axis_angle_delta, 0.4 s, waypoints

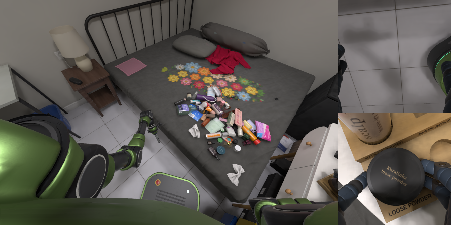R 332 -772 294, 12 -52 -84, -98 -21 -1, 64, tips 0 -40 145, 12 41 147, -12 41 147. L 483 246 -7, 5 0 -100, -69 -73 -3, 126, tips 0 75 145, 12 -74 147, -12 -74 147. Base. Camera 102 16 947, 55 14 -82, 25 -97 0

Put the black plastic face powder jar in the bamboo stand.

right position: -0.1 0.0 -0.2; gripper: 4.9; thumb: 0.0 0.6 -0.1; index: 0.0 -0.5 0.0; middle: 0.0 -0.4 0.0
left position: 0.0 0.0 0.0; rotation: -0.70 -0.71 0.02 0.1
base: 0.0 0.0 0.0
